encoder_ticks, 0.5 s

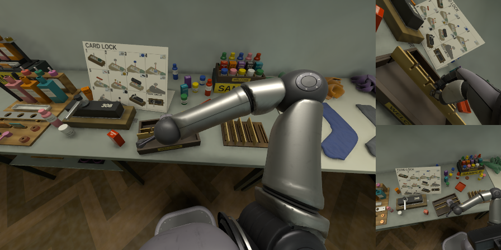R joints 123 32 66 131 -119 -77 105, 441 -2 71, 15 -1 -99, 99 -3 15, 0, tips 13 34 103, 17 45 105, 7 45 105, -8 32 49. Torso joints 627. Base. Head -13 52. Camera 124 -18 493, 61 -13 -78, -22 -98 0
3444,2412,2804,3533,698,1175,3247,0,13,34,103,17,45,105,7,45,105,-8,32,49,627,0,0,2048,1904,2636

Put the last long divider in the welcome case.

3437,2412,2795,3538,684,1177,3257,0,17,59,90,17,32,99,4,32,98,-8,32,49,627,0,0,2048,1904,2636
